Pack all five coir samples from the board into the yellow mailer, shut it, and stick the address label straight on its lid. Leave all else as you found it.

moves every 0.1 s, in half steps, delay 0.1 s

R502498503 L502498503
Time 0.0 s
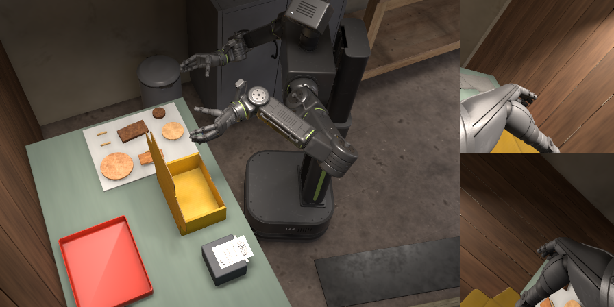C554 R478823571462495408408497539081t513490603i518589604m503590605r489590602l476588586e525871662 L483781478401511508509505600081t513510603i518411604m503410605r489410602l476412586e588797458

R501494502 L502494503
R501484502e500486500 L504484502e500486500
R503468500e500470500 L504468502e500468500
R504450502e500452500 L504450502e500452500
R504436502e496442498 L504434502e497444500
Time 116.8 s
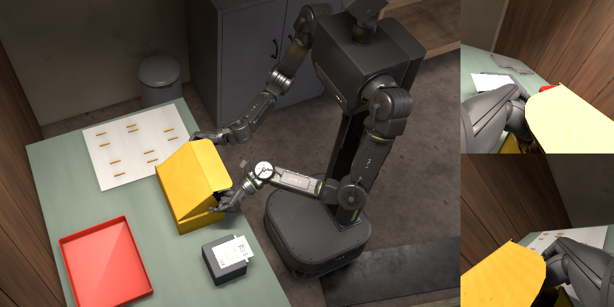C554 R474858505436536432427500569000t512533603i514546604m506538552r492536547l482535543e565844579 L495858454407536504505500600013t512478605i512441605m505464558r491466551l481467546e612837451

Lm500500502r500500502
Li500502500l501500503
Lm500500502r500500502
R502502498t503510496i502491497 Lm500500502r500500502
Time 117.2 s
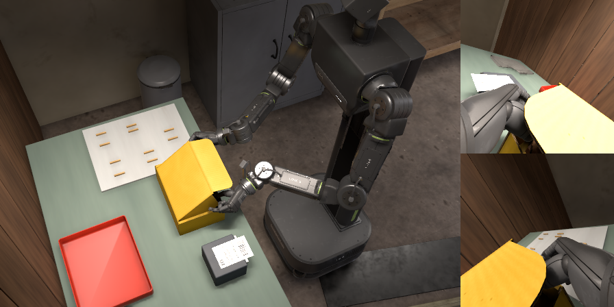C554 R474858505436536432427500569000t512533603i514546604m506538552r492536547l482535543e565844579 L495858454407536504505500600013t512479605i513442605m505464560r491466553l482467550e612837451

L506502499
R502500500 L510502499m500500502r500500502
L525500507m500499501r500500501
L543498509500502500500m500499501
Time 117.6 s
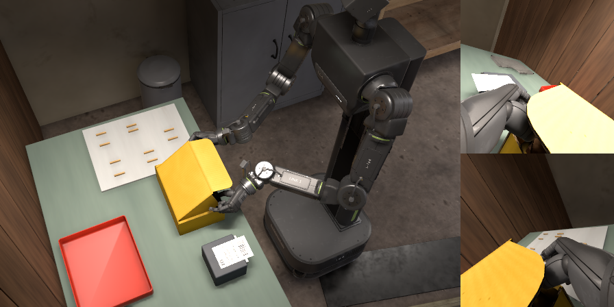C554 R474858505436536432427500569000t513533603i515545605m506538552r492536547l482535543e565843580 L496858454407536504505500600013t512479605i513442605m506464562r491466555l482467550e613838451

L551490498499508494500
R504502498 L549480478499516488500
L534470450498526480500
Rt502512495i500493497 L518464432497534473500
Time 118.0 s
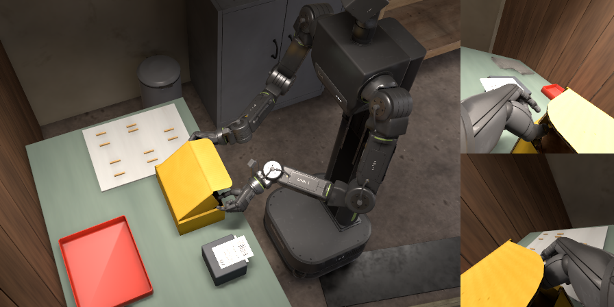C554 R474858506436536432427500569000t514533603i515545605m506538552r492536547l482535543e565843580 L503856452410542510511500599014t512479605i513442605m506463562r491466555l482467550e620836445

L494460429500538470500
L471456438502542470500
L454454450506542470500
L442454461508542471500e404412444
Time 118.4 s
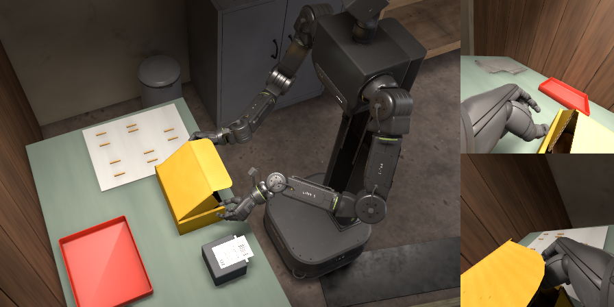C554 R474858505436536432427500569000t513533603i514546604m506538552r492536547l482535543e564843580 L500850443422555529532496595014t512479605i513442605m506463562r491466555l482467550e619824430

L433454472509544473500
L426458481511546475500
L420464492513546479500
L419474504512548485500
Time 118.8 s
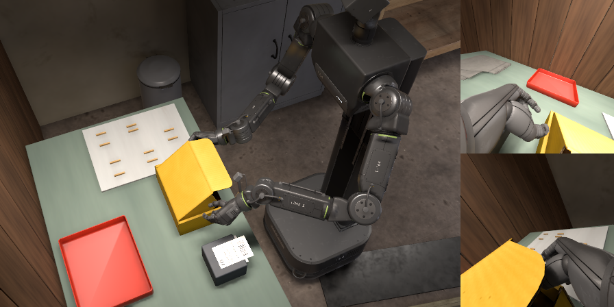C554 R474858505436536432427500568000t513534603i514546604m506538552r492536547l482535543e564843580 L489844440440563549552485584014t512479605i513442605m506463562r491466555l482467550e607811423

L419486518511550491500
L424500529508550499500
L433512538503548510500
L446524544498542518500
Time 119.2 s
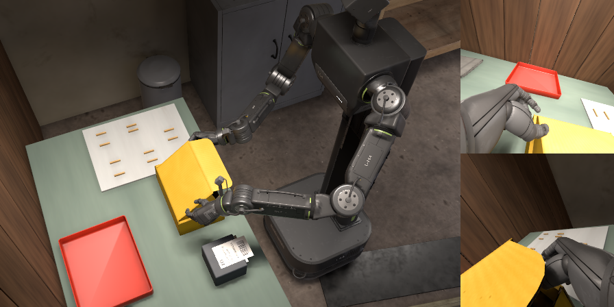C554 R474858505436536432427500568000t514534603i514546604m506538552r492536547l482535543e564843580 L477843444457562566572479566014t512479605i513442605m506463562r491466555l482467550e593804426

L473534539496530520500
L496540532496518516500
L510532519
hold
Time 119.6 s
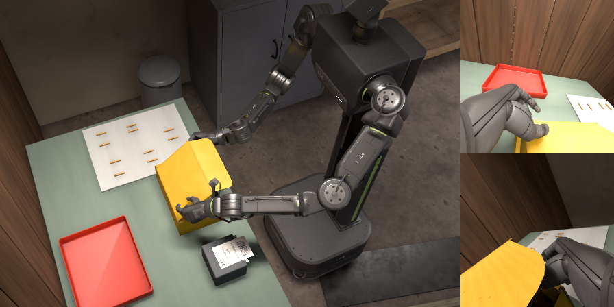C554 R474858505436536432427500568000t514534603i514546604m506538552r492536547l482535543e564844580 L473848449461560570582487556014t512479605i513442605m506463562r491466555l482467550e588808431

hold
hold
hold
hold
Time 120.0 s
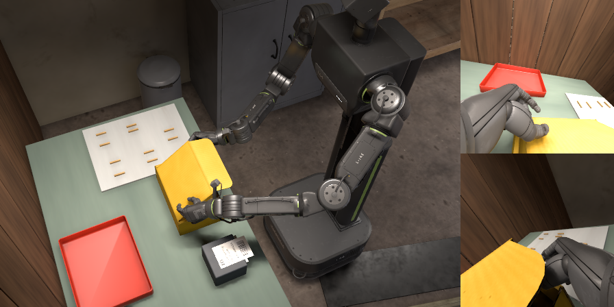C554 R474858505436536432427500568000t514534603i514546605m506538552r492536547l482535543e564844580 L473849449461560570582488556014t512479605i513442605m506463562r491466555l482467550e589808432

hold
L508498501
L507498505
hold
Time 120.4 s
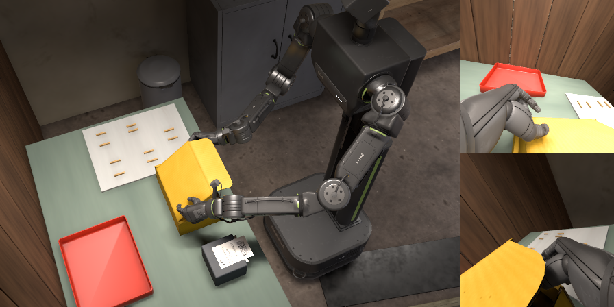C554 R474858505436536432427500568000t513534603i514546605m506538552r492536547l482535543e564844580 L473849450461560570582488556014t512479605i513442605m506463562r491466555l482467550e589808432

hold
hold
hold
Rt501506498i500496499 L514506502
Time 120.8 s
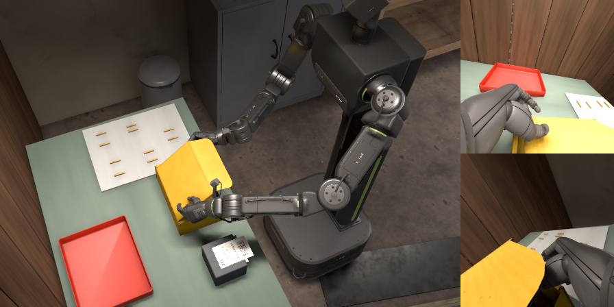C554 R474858505436536432427500568000t513534603i514546605m506538552r492536547l482535543e564844580 L473849450461560570582488556014t512479605i513442605m506463562r491466555l482467550e589808432

Rt500501500i500499500 L520512502500498500500
Rt500499500i500501500 L522512503
R506502499t500499500i500501500
Rt500498500i500502500
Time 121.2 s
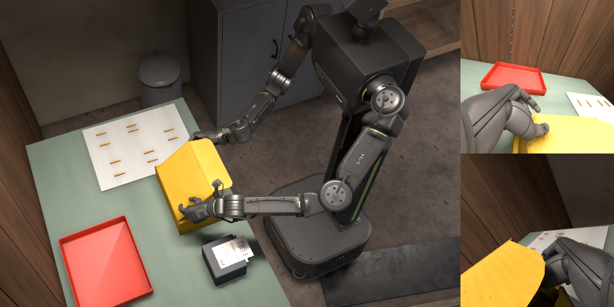C554 R474858505437537432427500568000t513532603i514548605m506538552r492536547l482535543e564844580 L475851450461560570582488556012t514477604i513442605m506463562r491466555l482467550e590809431

R510500499t500497500i500503500e479492505 Lt498503500
R526498505t500491501i500509500m500500502r500499502l500499502 L508500501
R542496517t500485501i499515500m500499506r500498505l500499504
R552488539500494500500t500481501i499518500m500498506r500499504 Lt496504500
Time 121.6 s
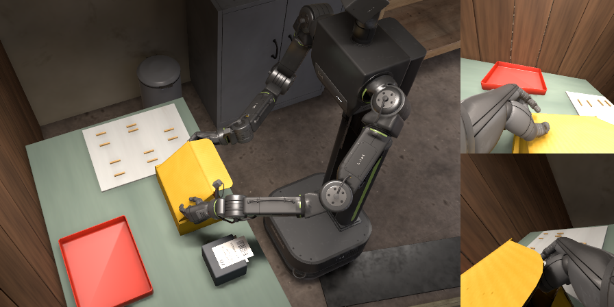C554 R477858506437537432427500568011t513524604i514557605m506537555r492534549l482534545e566844582 L475851450461560570582487556012t515477604i513442605m506463562r491466555l482467550e590809431

R553476561498486500500t499480500i499518500m499499506
R546454582496476498500t499480500i499518500m499500504r500500502l501499503e496476627
R541432586494468497500t500481499i500517499m500501503e477456648 Lt495503501
R547410554494462497500t500485499i500514499r500500502e459446632
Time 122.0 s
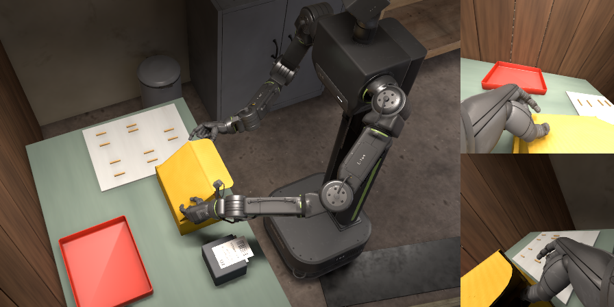C554 R484852517444536425420502560048t512499605i512581605m505536561r492534553l482533548e569842599 L475851450461560570582487556013t514478604i513442605m506463562r491466555l482467550e590809432

R555396511494460497500r500500502l500500501e447448596
R566402460494458497500t500496499l500500501e443460549 Lt496504500
R570416422494458497500r500500502l500500501e440474509
R573444394494458497500e444488477
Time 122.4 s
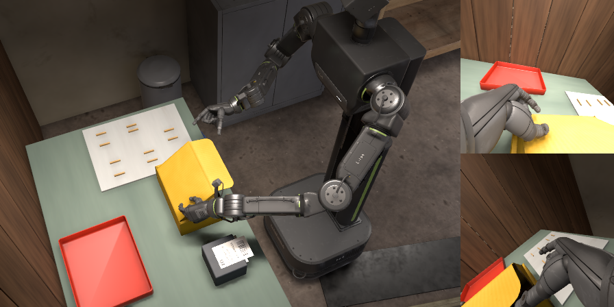C554 R492837516462534414410506543061t512490603i513589604m505537562r492534555l482533550e563836610 L474851451461560570582487556014t512479604i513442605m506463562r491466555l482467550e590809431

R571470378494460497500e449498454
R569490367494460497500e453502440
R565500365496460498500e454502434
R563504363496462498500e454500430
